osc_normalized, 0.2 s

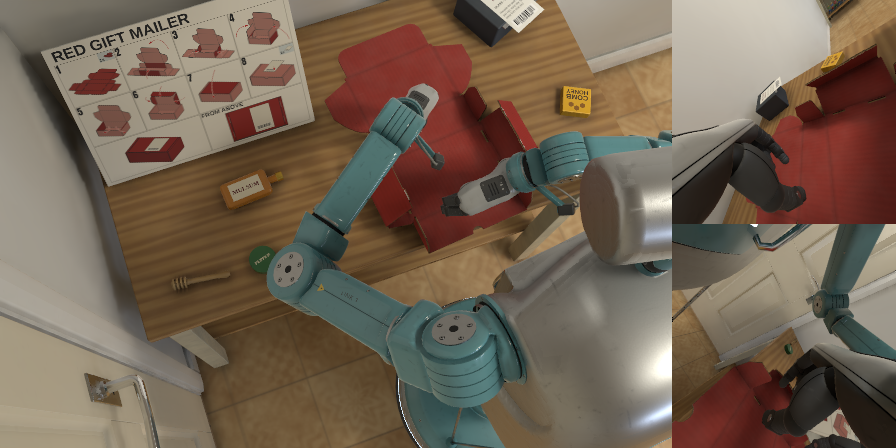R 321 55 896, 33 13 -93, -4 99 13, 23, tips 15 19 124, 16 72 125, 6 43 74. L 498 52 873, 8 4 -100, -60 80 -1, 24, tips 15 -18 124, 16 -70 125, 6 -43 74. Base. Camera 41 438 2139, 26 -13 -96, -42 -91 1

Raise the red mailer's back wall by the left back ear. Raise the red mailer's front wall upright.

[-0.058, 0.222, -0.054, 0.001, -0.076, -0.001, 0.58, 0.000, -0.016, 0.007, 0.000, 0.018, 0.003, 0.000, 0.007, -0.005, 0.053, 0.046, 0.036, 0.071, -0.041, -0.214, 0.76, 0.003, -0.042, -0.008, 0.005, 0.035, -0.009, 0.000, 0.000, 0.000, 0.000, 0.000, 0.000]
